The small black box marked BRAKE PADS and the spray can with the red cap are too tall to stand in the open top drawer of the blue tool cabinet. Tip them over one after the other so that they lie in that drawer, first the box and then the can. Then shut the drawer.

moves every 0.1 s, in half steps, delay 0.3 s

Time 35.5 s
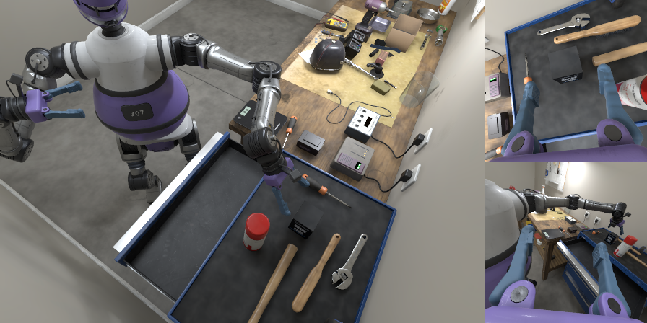C558 R387642392593508535535502406100e296705391 L546679330555573460442500419100e525651431

L500502500
L504510496
L513522490
L523540483e494510491
L533554479e492514486
L537560475
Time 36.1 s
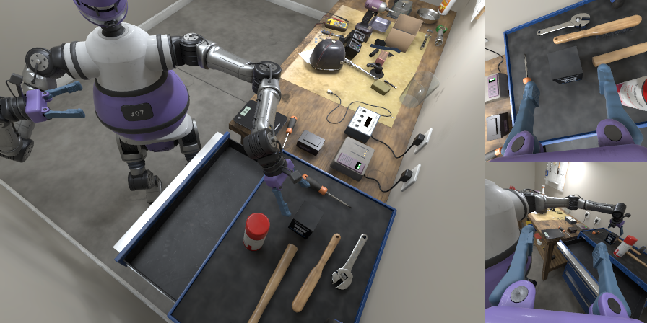C558 R387642392593508535535502406100e296705391 L547680330555573460442500419100e525652430

L536562474
L531554478
L524542482
L517528489
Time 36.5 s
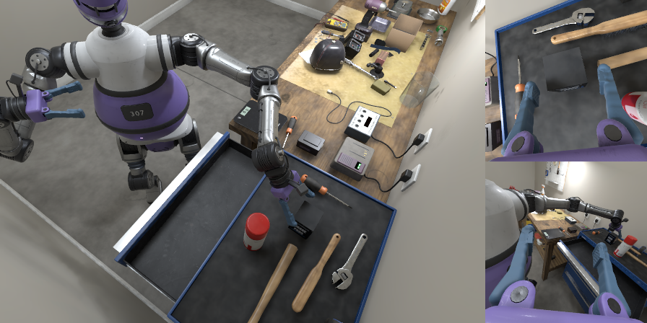C558 R387642392593508535535502406100e296705391 L554692325555573460442500419100e522657426

L509516494
L504506499
hold
hold
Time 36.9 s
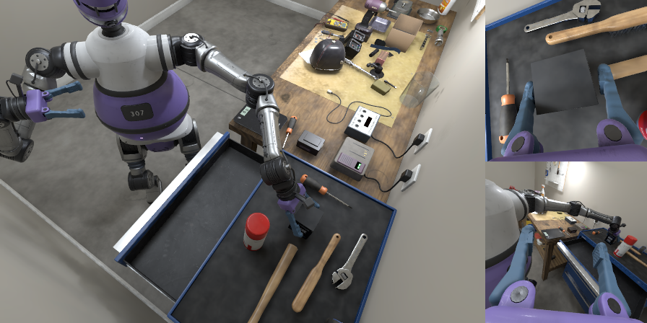C558 R387642392593508535535502406100e296705391 L559701321555573460442500419100e519660423

L499500499500500500475
L500500500
hold
hold
